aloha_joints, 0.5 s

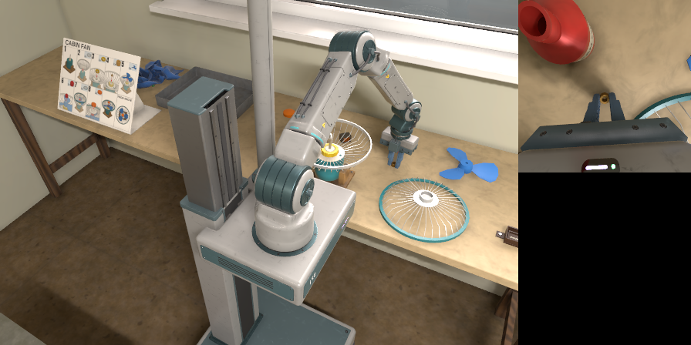R joints -90 57 -20 89 27 39 -25, 190 551 784, 0 -1 -100, 99 -15 0, 17. Torso joints 535. Base. Camera 401 -623 1753, -41 63 -66, 86 51 -5
[-1.571, 0.995, -0.344, 1.562, 0.476, 0.675, -0.430, 0.15, 0.535, 0.000, 0.000, 0.000]

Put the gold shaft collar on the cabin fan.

[-1.613, 0.840, -0.384, 1.620, 0.417, 0.769, -0.384, 0.00, 0.535, 0.000, 0.000, 0.000]
